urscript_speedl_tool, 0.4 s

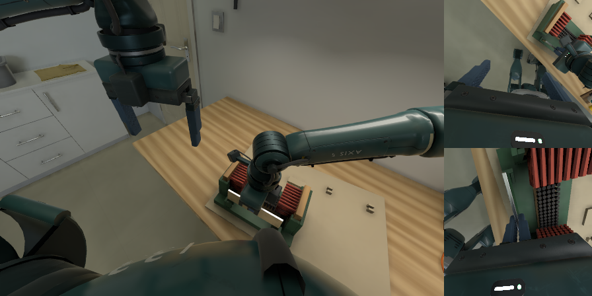R 85 421 209, -1 100 1, 55 0 84, 6. L -104 185 229, 0 100 0, 97 0 -25, 110. Base. Camera 1321, 0 70 72, 100 0 0

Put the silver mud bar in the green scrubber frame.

speedl(in_tool([0.002, 0.000, 0.030, 0.00, 0.00, 0.00]), a=5) # right
rq_move(255) # right
speedl(in_tool([0.000, 0.000, 0.000, 0.00, 0.00, 0.00]), a=5) # left
rq_move(0) # left
set_base([0.000, 0.000, 0.000])
